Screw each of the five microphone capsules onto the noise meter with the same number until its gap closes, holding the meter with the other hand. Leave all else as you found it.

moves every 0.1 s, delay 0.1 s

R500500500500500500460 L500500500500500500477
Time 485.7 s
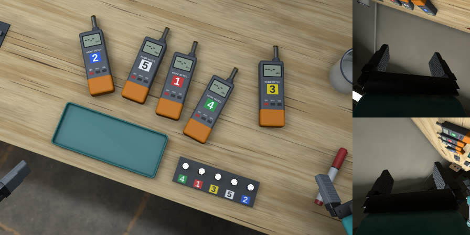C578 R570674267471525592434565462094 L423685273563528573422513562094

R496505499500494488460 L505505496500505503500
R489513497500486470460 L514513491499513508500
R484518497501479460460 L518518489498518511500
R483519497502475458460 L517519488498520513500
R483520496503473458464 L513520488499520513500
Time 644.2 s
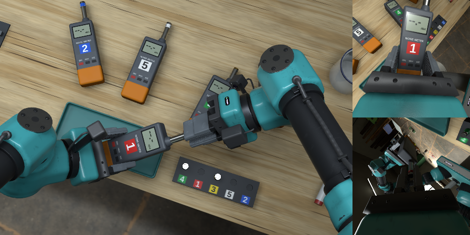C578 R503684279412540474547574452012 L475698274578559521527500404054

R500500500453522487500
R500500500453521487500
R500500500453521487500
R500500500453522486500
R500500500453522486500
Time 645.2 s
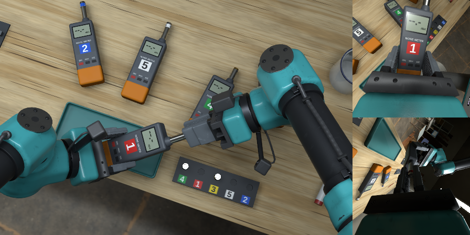C578 R503684279412540475480420443012 L475698274578559521526500404054

R500500500454521486500
R500500500468515491500
R500501500486507496500
hold
R500500500
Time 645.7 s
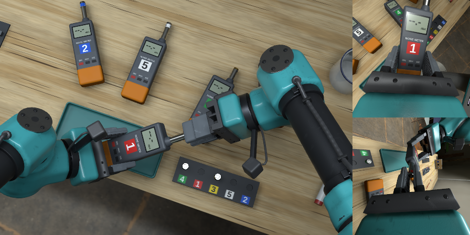C578 R503684279412540475457411511012 L475698274578559521526500404054

R500500500500500500510
R500500500500500500507
hold
hold
R500500500501499500500
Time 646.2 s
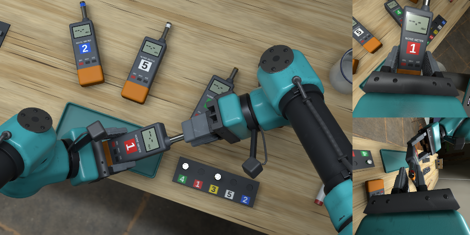C578 R503684279412540475457411511019 L475698274578559521526500404054

R500500500514493504500
R500500500533485509500
R500500500544480512500
R500500500547479513500
R500500500547478513500
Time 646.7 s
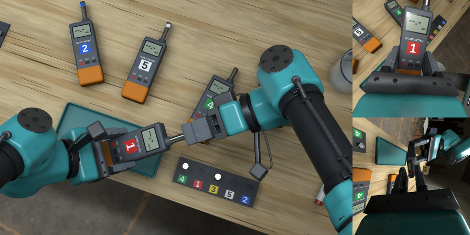C578 R503684279412540475469411467019 L475698274578559521526500404054

R500500500547478513500
R500500500547478513500
R500500500547479513500
R500500500547479513500
R500500500546479513500
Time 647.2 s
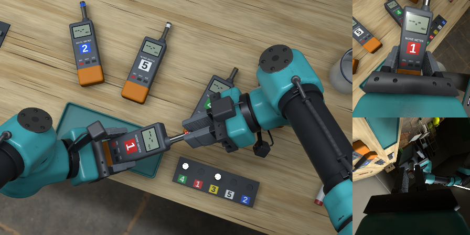C578 R503684279412540474509462408019 L475698274578559521526500404054

R500500500547478513500
R500500500547478513500
R500500500546479513500
R500500500547478513500
R500500500547478513500
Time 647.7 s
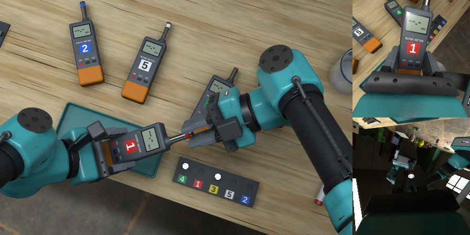C578 R503684279412540475545556431019 L475698274578559521526500404054

R500500500547478513500
R501500500547479513500
R500499500546479513500
R500500500547478513500
R500500500547478513500
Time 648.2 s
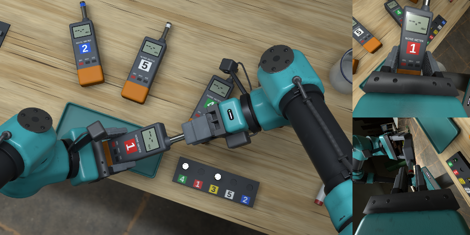C578 R503684279412540475539592510019 L475698274578559521526500404054

R500500500547479513500
R500500500547479513500
R500500500547478513500
R500500500547478513500
R500500500548478513500
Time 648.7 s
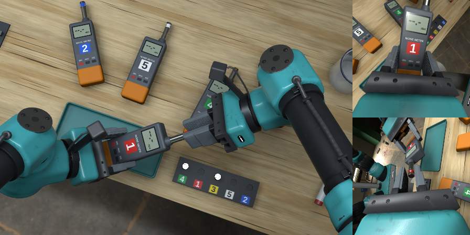C578 R503684279412540475498551586019 L475698274578559521526500404054

R500500500547479513500
R500500500547479513500
R500500500547479513500
R500500500533485509500
R500500500514493504500
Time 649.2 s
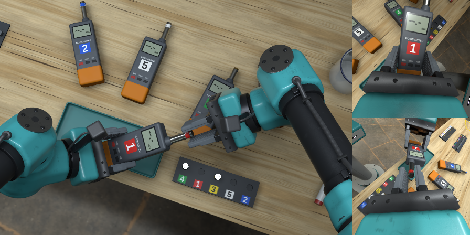C578 R503684279412540475459463583019 L475698274578559521526500404054

hold
R500500500500500500481
hold
hold
hold
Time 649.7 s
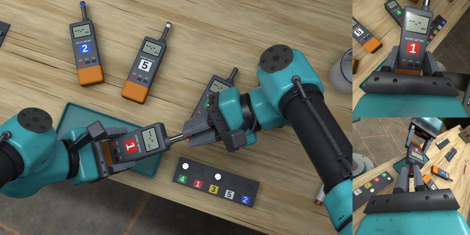C578 R503684279412540475455444569013 L475698274578559521526500404054

hold
R500500500486506496500
R500500500467515491500
R500500500456520488500
R500500500454521487500
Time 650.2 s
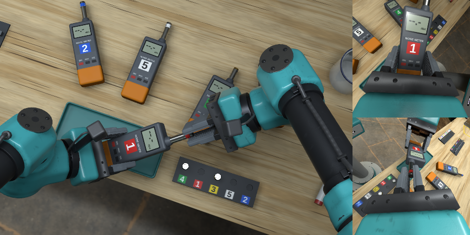C578 R503684279412540474457458580012 L475698274578559521526500404054

R500500500453522487500
R500500500453522487500
R500500500453521487500
R500500500452522486500
R500500500453522486500
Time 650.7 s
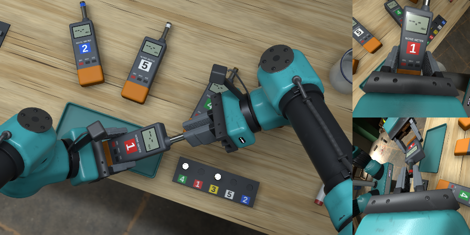C578 R503684279412540475494544590012 L475698274578559521526500404054

R500500500453522487500
R500500500453522487500
R500500500454521487500
R500500500454521487500
R500500501453522487500
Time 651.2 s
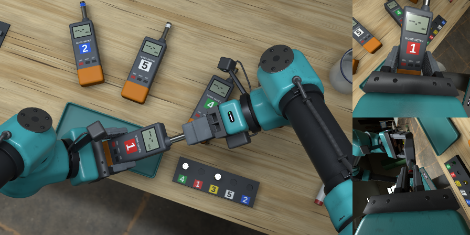C578 R503684279412540474539592508012 L475698274578559521526500404054

R500500500454522487500
R500500500454521487500
R500500500452522487500
R500500500453522486500
R500500500454521486500
